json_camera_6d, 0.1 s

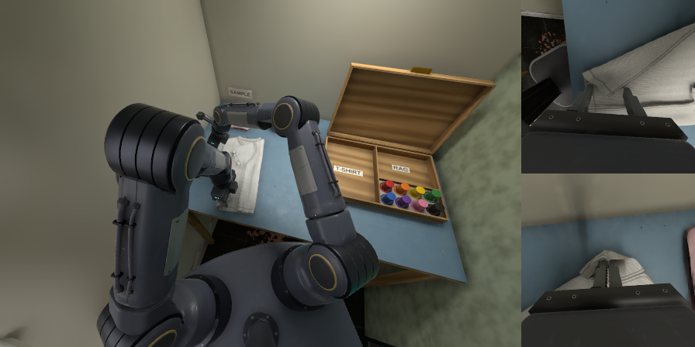R -215 -121 878, -41 40 82, 26 -81 52, 4. L -126 91 748, 0 54 84, 26 -81 52, 57. Base. Head -15 57. Camera 705, 0 -54 -84
{"right": {"position": [-0.215, -0.121, 0.878], "rotation": [-0.874, -0.430, -0.226, 0.264, -0.811, 0.523], "gripper": 0.004}, "left": {"position": [-0.126, 0.091, 0.748], "rotation": [-0.964, -0.225, 0.140, 0.265, -0.811, 0.521], "gripper": 0.057}, "base": [0.000, 0.000, 0.000], "head": [-0.261, 0.995]}

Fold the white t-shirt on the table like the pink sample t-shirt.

{"right": {"position": [-0.215, -0.121, 0.878], "rotation": [-0.874, -0.430, -0.226, 0.264, -0.811, 0.523], "gripper": 0.001}, "left": {"position": [-0.126, 0.093, 0.756], "rotation": [-0.965, -0.224, 0.140, 0.264, -0.811, 0.521], "gripper": 0.057}, "base": [0.000, 0.000, 0.000], "head": [-0.259, 0.995]}
